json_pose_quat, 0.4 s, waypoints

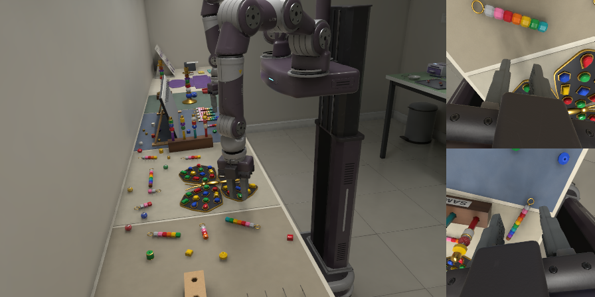R 303 -275 150, -1 0 -100, -90 -43 1, 50. L 336 377 74, -6 -5 -100, 86 -50 -3, 29. Base. Camera 470 1239 599, -10 -91 -40, -99 14 -6
{"right": {"position": [0.303, -0.275, 0.150], "rotation": [0.002, 0.846, -0.534, -0.003], "gripper": 0.050}, "left": {"position": [0.336, 0.377, 0.074], "rotation": [0.007, 0.866, 0.499, -0.039], "gripper": 0.029}, "base": [0.000, 0.000, 0.000]}

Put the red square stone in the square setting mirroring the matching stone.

{"right": {"position": [0.303, -0.275, 0.151]}, "left": {"position": [0.248, 0.510, 0.064], "rotation": [0.001, 0.823, 0.568, -0.003]}}
